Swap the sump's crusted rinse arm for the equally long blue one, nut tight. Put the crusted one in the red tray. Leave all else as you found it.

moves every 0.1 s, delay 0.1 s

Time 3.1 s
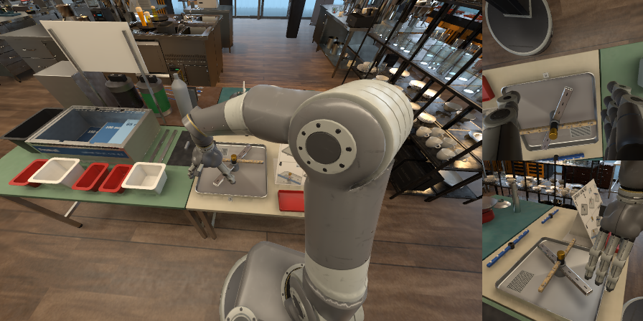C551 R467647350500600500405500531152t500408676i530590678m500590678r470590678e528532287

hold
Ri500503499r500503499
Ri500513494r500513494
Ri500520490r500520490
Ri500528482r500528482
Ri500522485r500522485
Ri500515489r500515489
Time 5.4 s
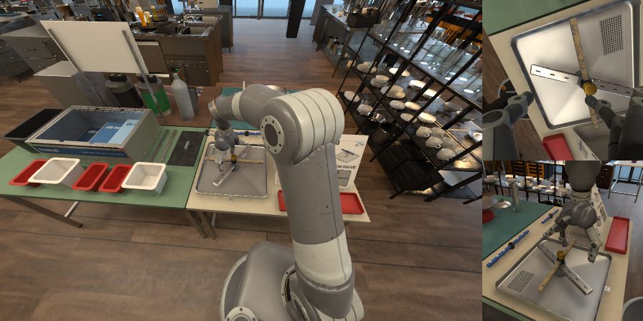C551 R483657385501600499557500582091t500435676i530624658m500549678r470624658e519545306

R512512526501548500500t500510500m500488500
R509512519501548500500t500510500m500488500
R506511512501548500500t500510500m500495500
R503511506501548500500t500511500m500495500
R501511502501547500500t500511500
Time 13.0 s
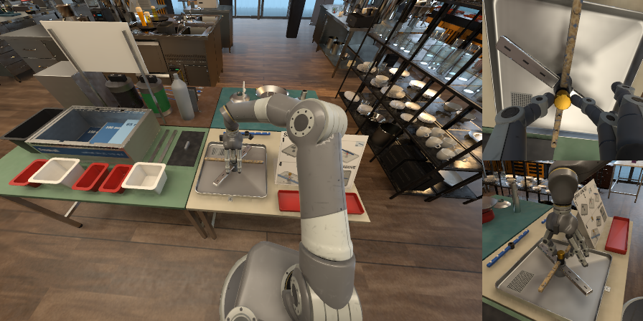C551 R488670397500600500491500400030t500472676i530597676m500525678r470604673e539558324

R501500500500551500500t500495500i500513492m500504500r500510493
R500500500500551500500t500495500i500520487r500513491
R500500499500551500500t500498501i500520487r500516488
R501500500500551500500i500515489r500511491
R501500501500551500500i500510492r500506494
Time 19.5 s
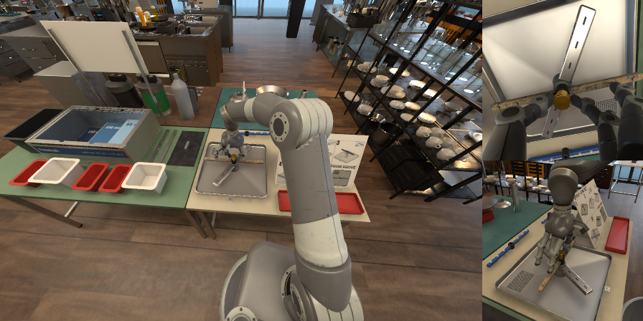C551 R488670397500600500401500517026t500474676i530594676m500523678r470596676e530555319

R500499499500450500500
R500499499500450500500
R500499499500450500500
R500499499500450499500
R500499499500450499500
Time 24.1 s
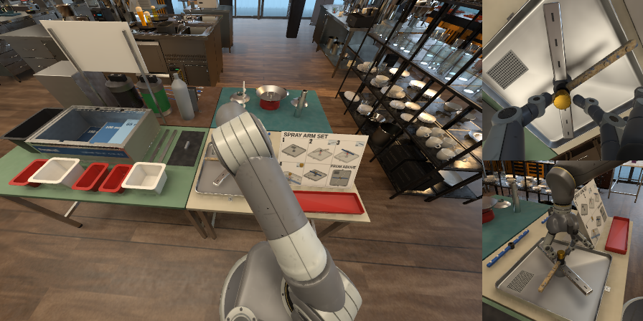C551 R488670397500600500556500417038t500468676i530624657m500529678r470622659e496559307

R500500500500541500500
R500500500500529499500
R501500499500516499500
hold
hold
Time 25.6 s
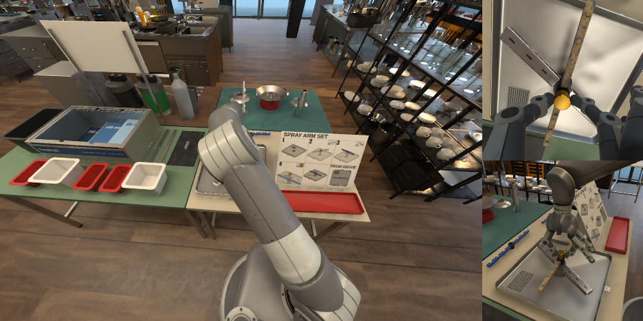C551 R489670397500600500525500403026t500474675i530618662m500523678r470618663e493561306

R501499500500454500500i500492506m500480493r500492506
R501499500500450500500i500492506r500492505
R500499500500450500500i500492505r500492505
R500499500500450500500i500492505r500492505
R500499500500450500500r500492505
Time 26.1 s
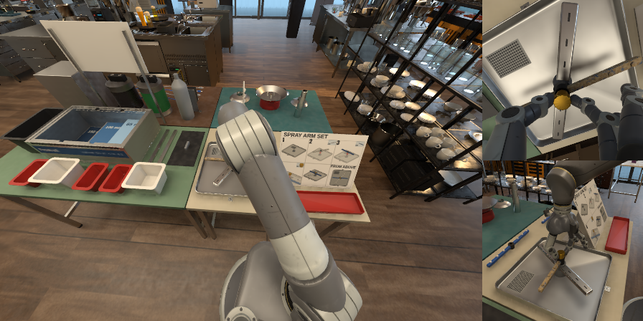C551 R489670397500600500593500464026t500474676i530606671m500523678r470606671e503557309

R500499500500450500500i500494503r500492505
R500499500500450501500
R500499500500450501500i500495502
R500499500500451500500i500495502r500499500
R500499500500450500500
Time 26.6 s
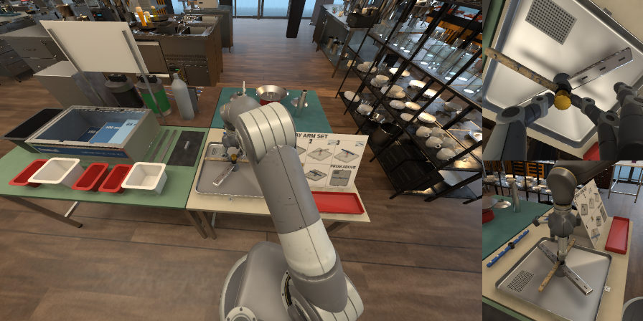C551 R489670397500600500582500557026t500474676i530599674m500523678r470598675e511554312

R500499500500450500500i500496502
R500499500500450500500r500498501
R500499500500450500500
R499499500499450500500
R499499500499450500500
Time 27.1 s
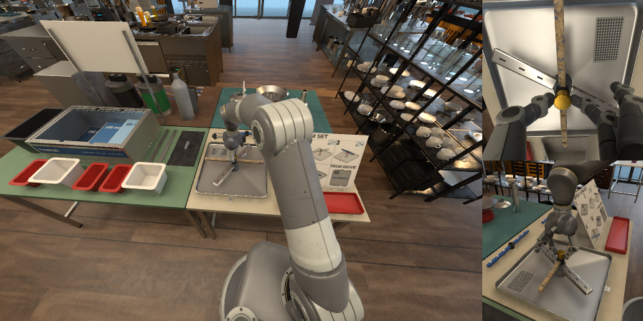C551 R489670397500600500508500600026t500474676i530595676m500523678r470597676e518554315

R499499500500450501500
R500499500500450501500
R500499500500450500500
R499499500500450500500
R499499499500450500500
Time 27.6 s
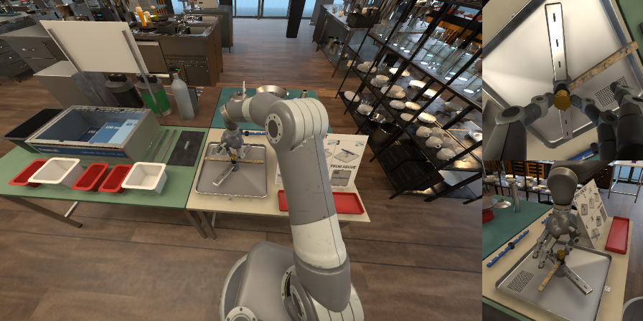C551 R488670397500600500415500553026t500474676i530595676m500523678r470596676e527555319

R500499499500450500500
R500499499500450500500
R500499499500450500500
R500499499500450500500
R500499499500450500500
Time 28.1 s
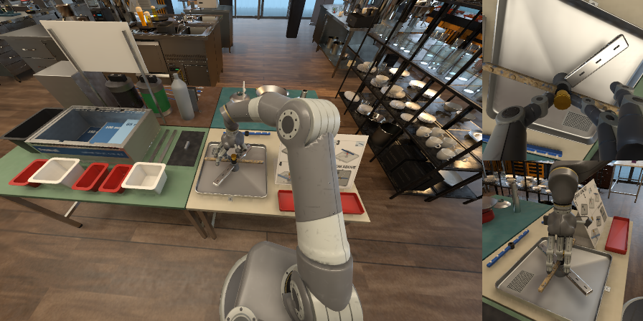C551 R488670397500600500409500459026t500474676i530595676m500523678r470596676e534556321

R500499499500450500500
R500499499500450500500
R500499499500450500500
R500499500500452500500
R500499500500460500500
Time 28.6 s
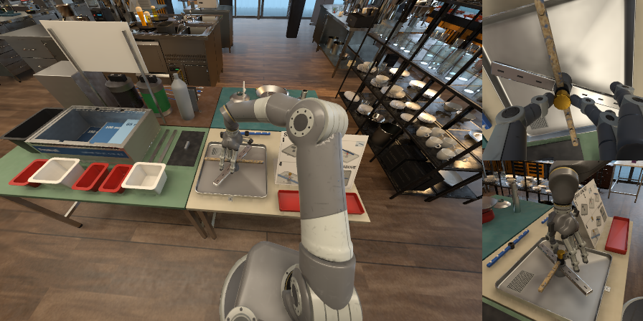C551 R488670397500600500482500402026t500474676i530595676m500523678r470596676e541559324

R500499500500470500500
R500499500500484500500
hold
hold
hold
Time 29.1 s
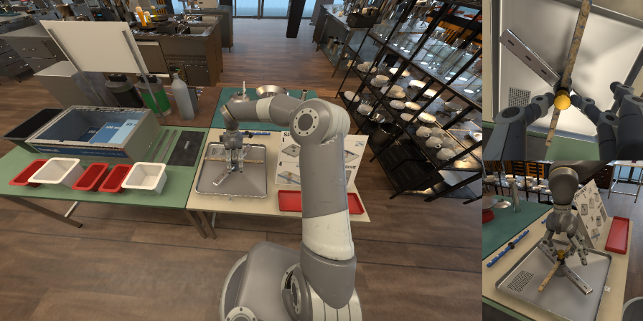C551 R489670397500600500511500401026t500474676i530595676m500523678r470596676e542560325

hold
hold
R500498500
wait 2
Rt500507498m500490497
R500498500500502500500t500499500m500499500
R500498499500508500500t500498500m500501500
R500499499500515500500t500497500m500502500
R500500500500530500500t500496500m500503500
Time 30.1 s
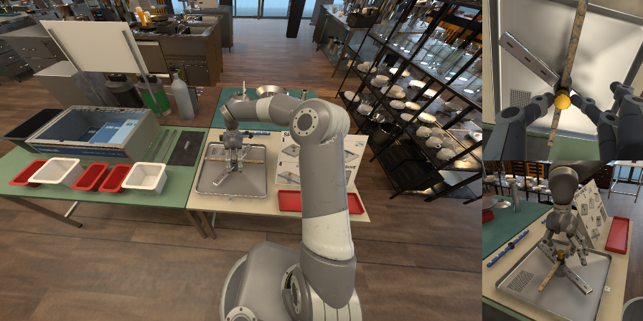C551 R488670397500600500505500400029t500472676i530595676m500524679r470596676e542559324

R500500500500545500500t500496500i500509496m500505500r500508496
R500500500500550500500i500517491r500517490
R500500499500551500500i500519489r500517490
R500500500500551500500i500515490r500516489
R501500500500551500500i500512491r500514489
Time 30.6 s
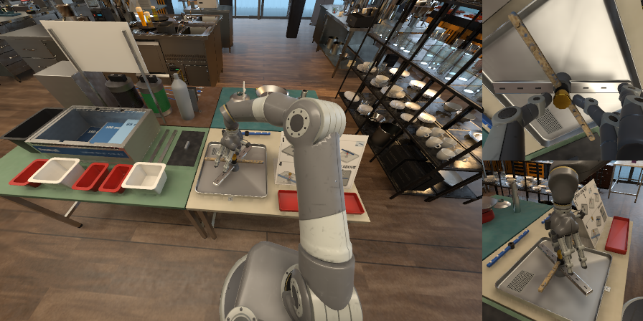C551 R488669397500600500424500436038t500468676i530611668m500529678r470611667e536556322

R501500500500551500500i500511491r500511491
R500499500500551500500
R500499500500550500500
R500500500499550500500
R500500500499551500500i500501499r500501499
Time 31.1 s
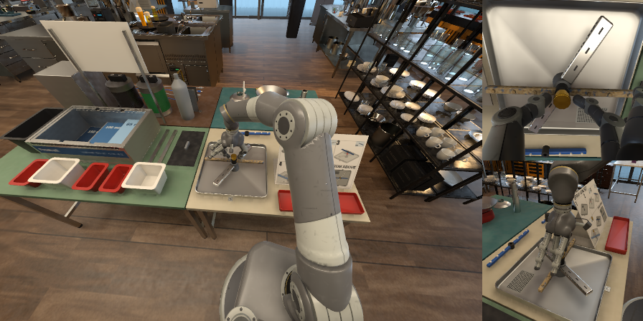C551 R488669397500600500404500529039t500468676i530624658m500530678r470624658e529555319

R500500500500551500500
R500500500500551500500
R501500500500550500500
R501500500500551500500
R500499500500551500500
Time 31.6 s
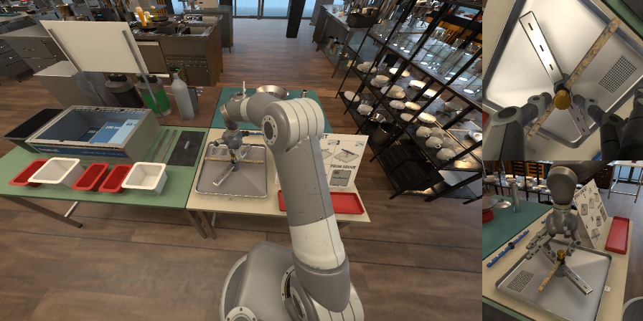C551 R489670397500600500464500593039t500468676i530624657m500530678r470625657e523554317

R500499500500550500500
R501500500500550500500
R501500499500551500500
R500500499500551500500
R500500499500550499500
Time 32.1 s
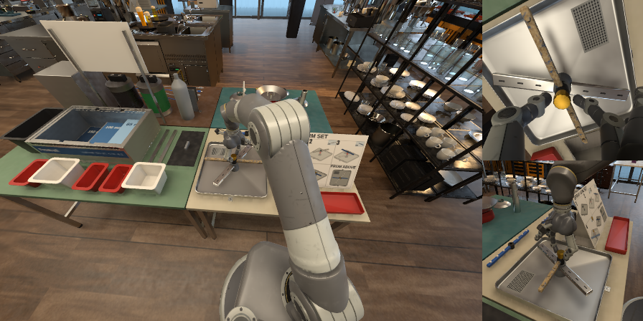C551 R489669397499600500559500581039t500468676i530624657m500530678r470625657e515554314

R500500500500550499500
R500500500500551500500
R500500499500551500500
R500500499500550500500
R500500500500550500500e480506493
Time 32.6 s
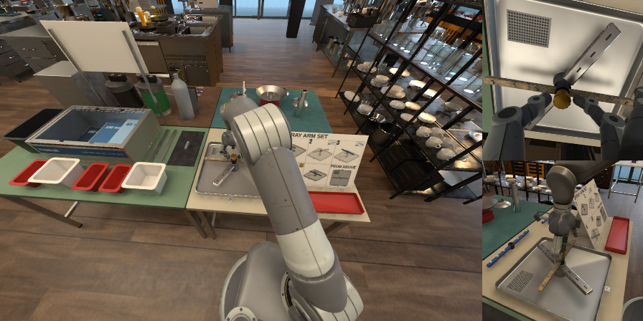C551 R489669397500600500599500484039t500468676i530624657m500530678r470625657e505556310

R500500500500551500500
R500500500500551499500
R501501499500550499500
R500500500500548500500
R499500500500540500500
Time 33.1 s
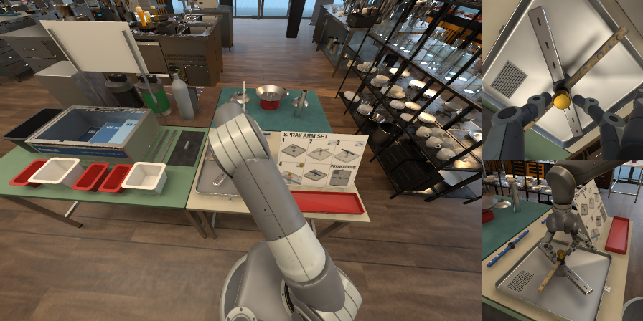C551 R489669397500600500540500408039t500468676i530624657m500530678r470625657e495560307

R500500500500530500500
R501500500500516499500
R500500499
R500500500500500500500
R500500500
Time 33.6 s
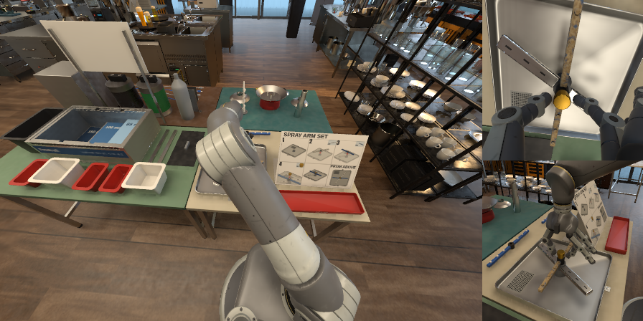C551 R489669397500600500503500400039t500468676i530624657m500530678r470625657e491562306

Rt500505500m500495500
R500500500500499500500t500506500m500494500
hold
R501500500500499500500t500506500m500495500
R500500499500498500500t500504499i500499501m500494498r500499501
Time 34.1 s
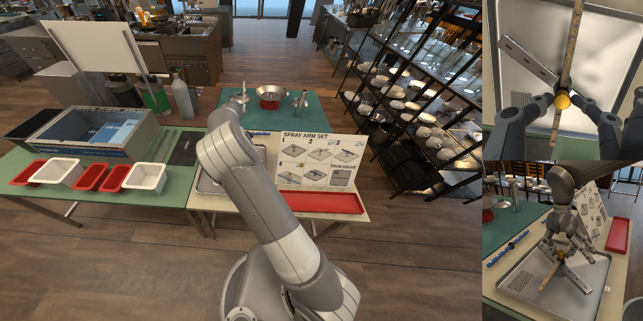C551 R489670397500600500504500400029t500472676i530624657m500525679r470625657e492562306

R500500499500497500500t500508497i500494505m500487495r500494505
R500500500500495500500t500513495i500493506m500480492r500493506
R500500500500487500500i500492506r500492506
R501499500500477500500t500514495i500492506m500480492r500492506
R501499500500464500500i500492506r500492506
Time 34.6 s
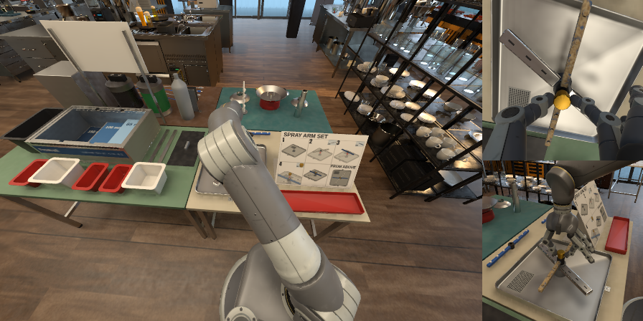C551 R489670397500600500520500402026t500474676i530617663m500523678r470617663e494560306

R501499500500454500500i500492505m500480493r500492505
R501499500500450501500i500492505r500492505
R501499500500450501500i500492505r500492505
R500499500500450500500i500492505r500492505
R500499500500450500500i500492505r500492505
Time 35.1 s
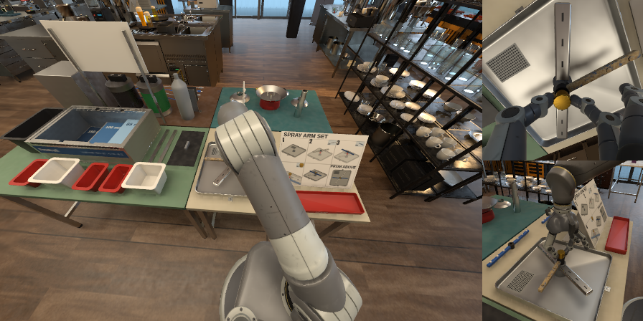C551 R489670397500600500590500456026t500474676i530605671m500523678r470606671e503556309

R500499500500450500500i500493504r500491504
R500499500500450501500
R500499500500450501500r500495502
R500499500500450500500
R500499500500450500500
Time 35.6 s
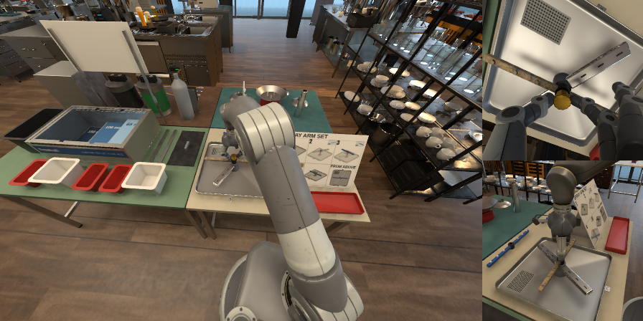C551 R489670397500600500591500542026t500474676i530598675m500523678r470596675e510555312

R500499500500450501500
R500499500500450501500
R500499500500450500500
R499499500500450500500
R500499500500450500500
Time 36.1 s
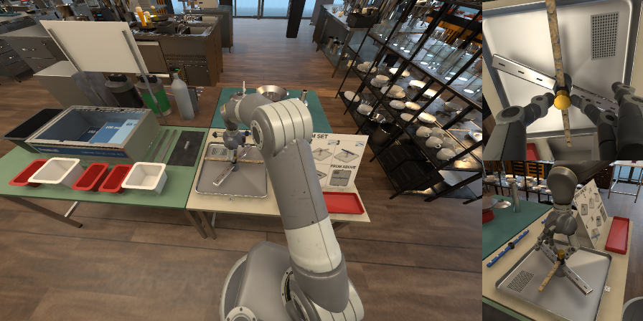C551 R489670397500600500506500600026t500474676i530598676m500523678r470595676e520554315

R500499500500450500500
R500499500499450500500
R500499499499450500500
R500499499500450500500
R500499499500450500500
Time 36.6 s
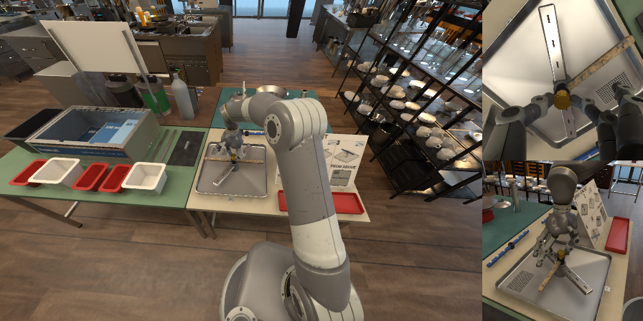C551 R488670397500600500420500560026t500474676i530598676m500523678r470595676e527554318

R500499499500450500500
R500499499500450500500
R500499499500450500500
R500498499500450500500
R500498499500450500500
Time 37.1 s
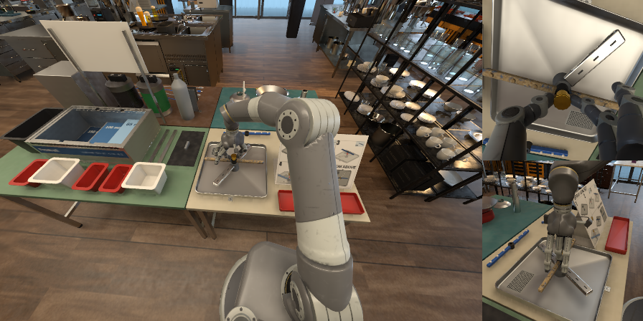C551 R488670397499600500406500466026t500474676i530598676m500523678r470595676e535556321

R500498500500450500500
R500497500500450500500
R500497500500450500500
R501497500501452500500
R501496500501462500500
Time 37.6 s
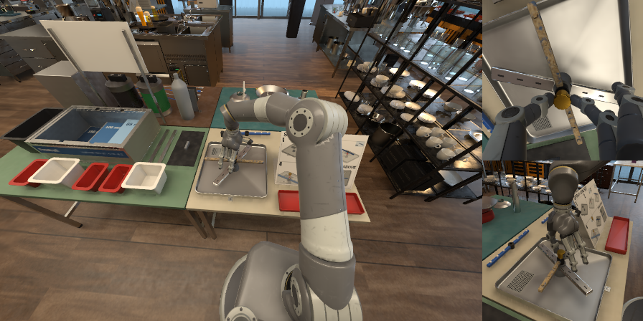C551 R488669397500600499466499406026t500474676i530598676m500523678r470595676e540558323

R500495499500474500500
R500498500500486500500
R500500500500494500500
hold
hold
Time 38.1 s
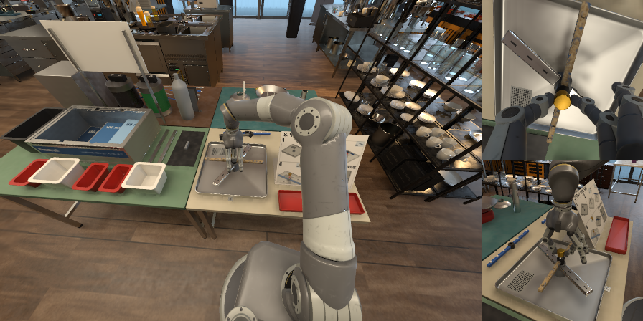C551 R489668397500600500511500401026t500474676i530597676m500523678r470595676e543559324

hold
hold
R500493499
R500487500500501500500
R499486503500507500500
R497490508500515500500
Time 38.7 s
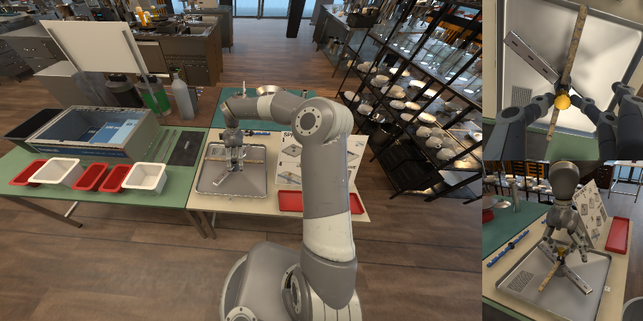C551 R489665397500600500509500400026t500474676i530597676m500523678r470595676e542558323

R495494516500527500500
R493498522500539500500
R491500525500546500500
R491501527500548500500
R491505527500549500500
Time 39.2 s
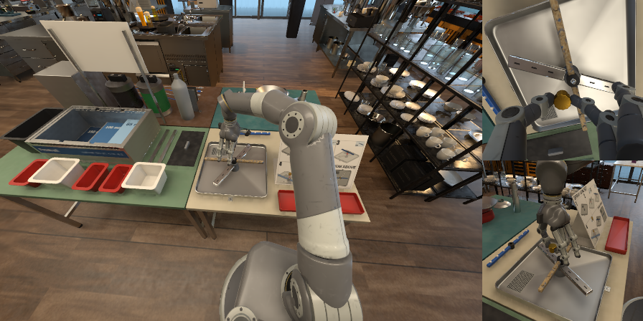C551 R485663408499600500444499417026t500474675i530597676m500523678r470595676e533565328

R491511526500548500500
R492524524500543500500
R493537520501537499500
R496543513501524500500
R498541506501511500500
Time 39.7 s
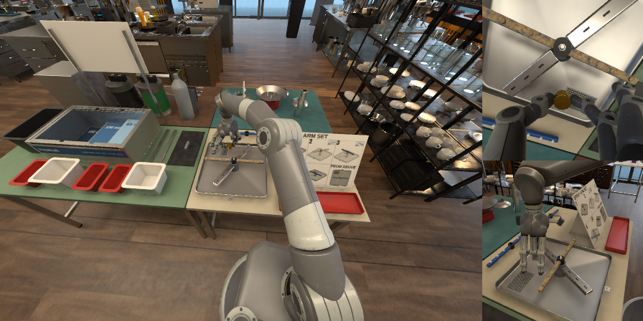C551 R480676420500600499401500484026t500474675i530597676m500523678r470595676e522583336

R501530503501504500500
R500518500
R500508499
hold
R500500500
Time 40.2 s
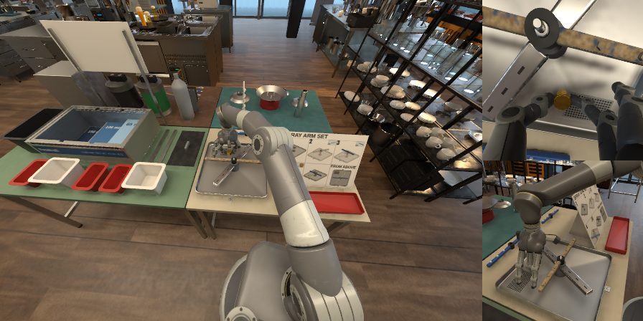C551 R480688422500600500400500491026t500474675i530597676m500523678r470595676e521588338

hold
hold
R501505500
R501510500
R500509500
R500505500
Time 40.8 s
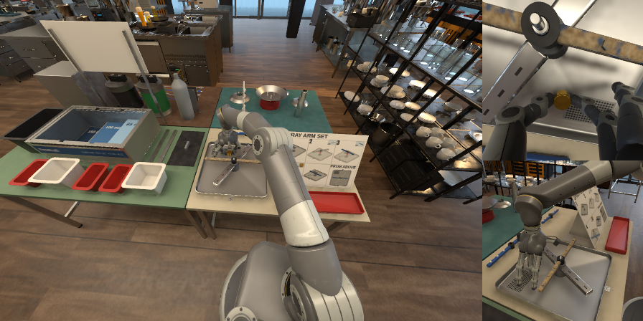C551 R480691422500600500400500490026t500474675i530597676m500523678r470595676e521589338

hold
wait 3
Rt500510497i500499500m500484494
Rt500503499m500495498
Rt500499500i500501500m500501500
R500498500t500498500i500501500m500502500
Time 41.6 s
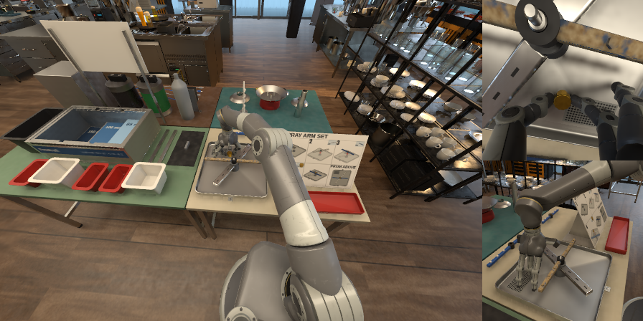C551 R480692422500600500400500490028t500473676i530597676m500524678r470595676e521590338

R500494500t500497500m500503500
R500487499t500496500m500504500
R501475498500502500500t500488500i500513492m500512500r500514493
R502465497500506501500t500484500i500515491m500517500r500517491
R503458493500515501500i500516490m500514500r500517490
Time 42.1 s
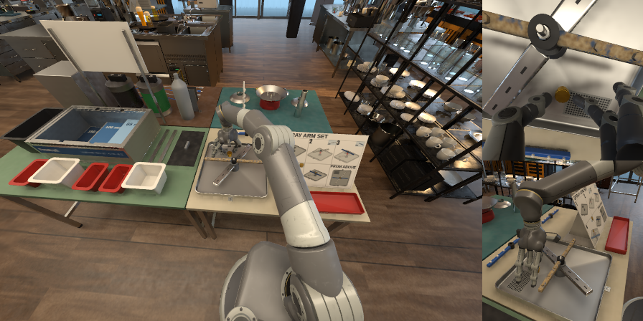C551 R481681421499600500400499495048t500463676i530606671m500535678r470605671e523583336

R505457488500525501500i500515489r500516489
R506465483500534502500i500512490r500514490
R508476479500540502500i500509492r500511492
R508486478500543502500i500506495r500506495
R507493478500543502500
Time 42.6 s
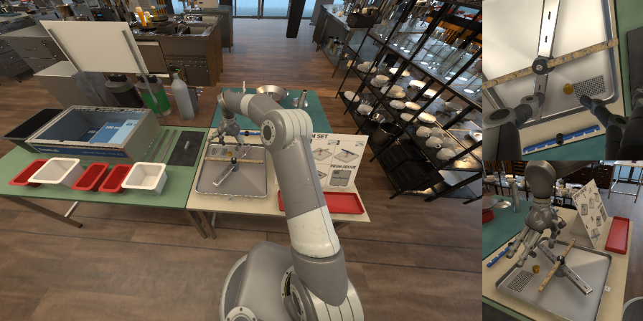C551 R484665412497600503419496558064t500455676i530623658m500543678r470624658e525563325

R507498478500543501500
R507499478501544501500r500502498
R507500478502542501500
R507500479502540501500
R505500484501532500500
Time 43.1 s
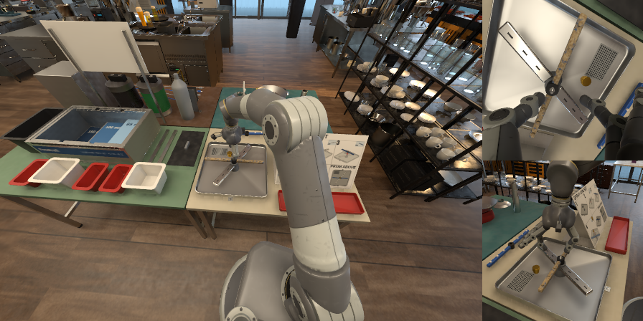C551 R488664400499600508488492599064t500455676i530625657m500543678r470623659e523550313

R503499490500520500500
R502500495500510500500
hold
hold
hold
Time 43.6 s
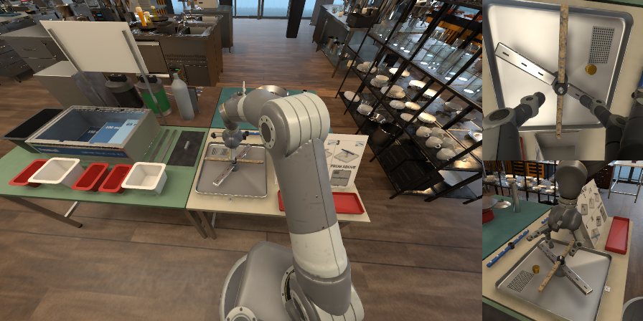C551 R489664397500600509508491599064t500455676i530625657m500543678r470623659e521548310

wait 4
Rt500499501i500499501m500501500r500502498
Rt500490503i500493505m500510502r500496503
Rt500474505i500482513m500520503r500485511
Rt500463503i500472518m500537502r500475516
Rt500462498i500473516m500537499r500480512
Rt500475496i500481510m500524497r500489505
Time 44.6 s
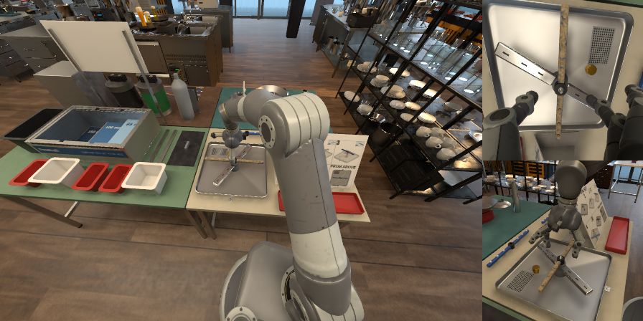C551 R489664397500600509508491599119t500428681i530605671m500570682r470600675e521548310

Rt500485496m500514497
Rt500492497m500506498r500504497
hold
R500501500t500504499i500493500m500495499r500496497
Rt500511499i500487500m500489499r500489497
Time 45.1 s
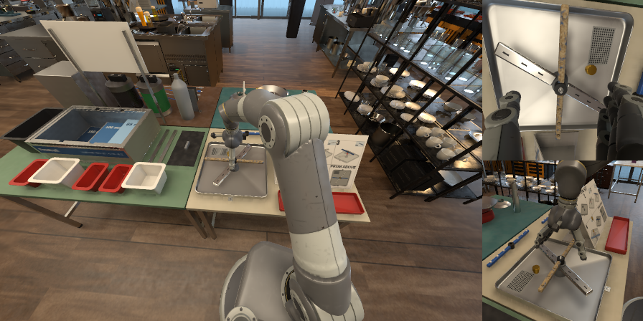C551 R489664397500600509508491599152t500408676i530591678m500590678r470589681e521548310

R500502500i500488500m500489500
R500504500t500510499i500489499m500489499
R500506499t500508500i500488500m500488500r500491499
R500507499t500507500i500488500m500488500r500488500
R501507499t500507500i500487500m500488500r500488500
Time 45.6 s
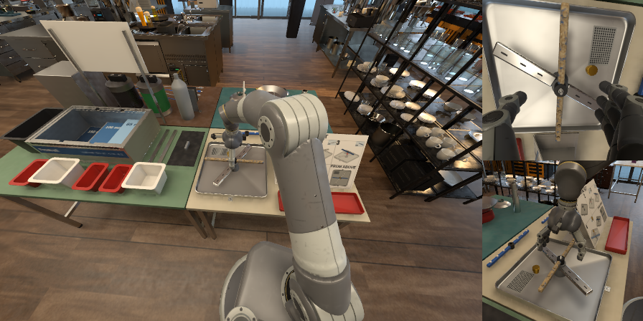C551 R489666397500600509508491599126t500422676i530571678m500571678r470574678e521549311

R501508500500501500500t500507500i500488500m500488500r500488500
R500509500t500508500i500488500m500488500r500488500
R500509500t500508499i500488500m500488500r500488500
R500509499t500509499i500488500m500488500r500488500
R500509500t500510500i500488500m500488500r500488500
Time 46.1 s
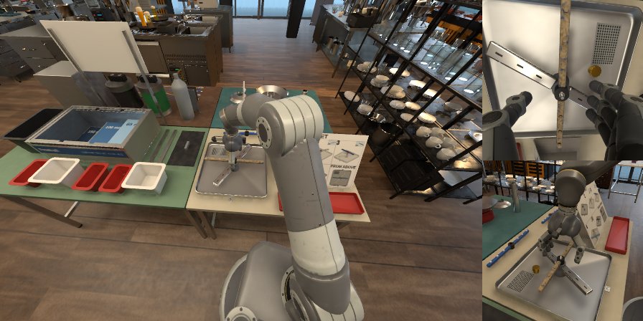C551 R489671397500600509509491599098t500433676i530553678m500554678r470555678e520551313

R500509500t500510500i500488500m500488500r500488500
R500508500t500511500i500488500m500488500r500488500
R501507500t500511500i500489500m500488500r500488500
R501506500t500511500i500495500m500495500r500495500
R500505500t500512500i500496500m500495500r500495500
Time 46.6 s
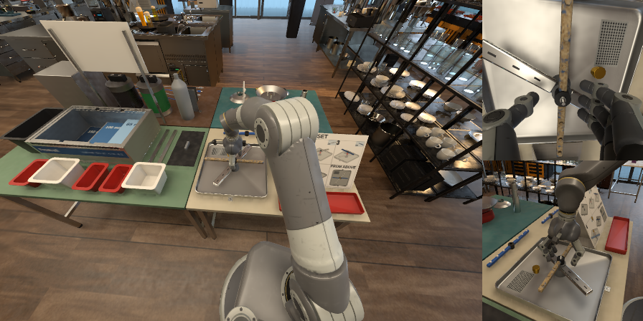C551 R489676397501600509509491599067t500447676i530536678m500537678r470538678e519553314

R500503500t500512500r500496500
R500502500t500512500
Rt500501500i500498500r500498500
Rt500501500i500499500
Rt500501500
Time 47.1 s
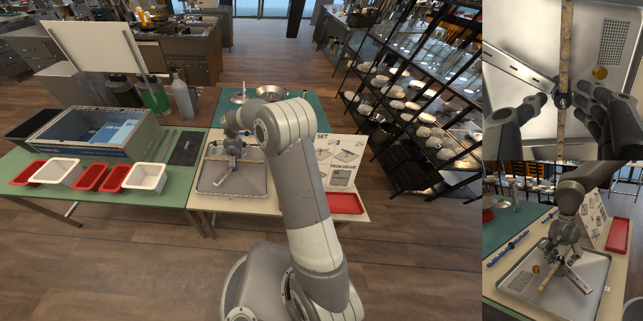C551 R489677397500600509509491599052t500458676i530533678m500533678r470534678e519553315

Rt500508499i500498500m500497500r500497500
Rt500506500i500494500m500494500r500494500
Rt500512500i500488500m500488500r500488500
Rt500512500i500488500m500488500r500488500
Rt500512500i500488500m500488500r500488500
Rt500512500i500495500m500501500r500495500
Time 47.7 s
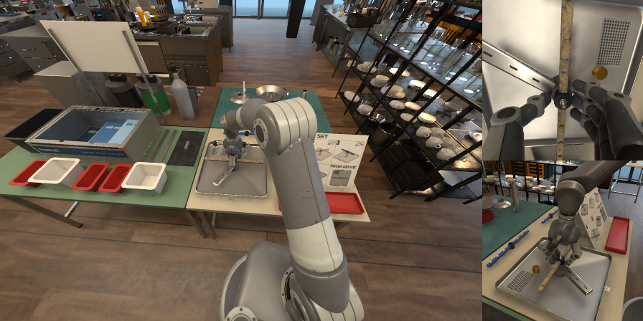C551 R489677397500600509509491599030t500471676i530522678m500524679r470523678e519553315

R500500499t500499500i500495500r500495500
Rt500504498i500499499m500494498r500499499
Rt500508496i500496498m500488496r500496498
Rt500515495i500494498m500486497r500494498
Rt500515495i500495498r500495498
R500498500m500488497
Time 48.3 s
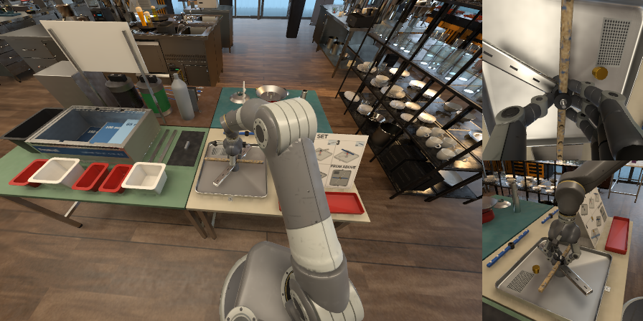C551 R489677397500600509509491599027t500474676i530517677m500524678r470517677e519553315

R500492500
R500485500m500487496
R500476500
R501471499
R502470495
